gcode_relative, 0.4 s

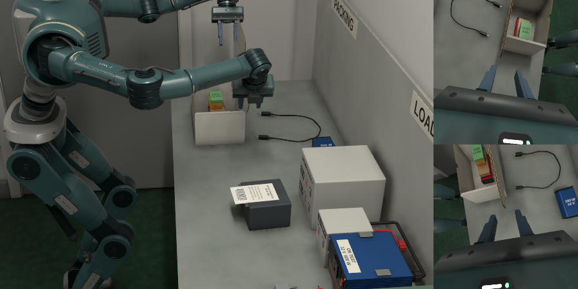R 569 -209 202, 0 55 -83, 100 -1 0, 40. L 557 276 204, -2 -56 -83, -100 1 1, 40. Base. Camera 343 -1815 1013, 7 86 -50, 100 -8 0

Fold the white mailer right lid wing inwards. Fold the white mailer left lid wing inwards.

T2 G91 G1 X11.4 Y-3.1 Z1.5 A0.3 B-0.1 C-0.4 S39.9
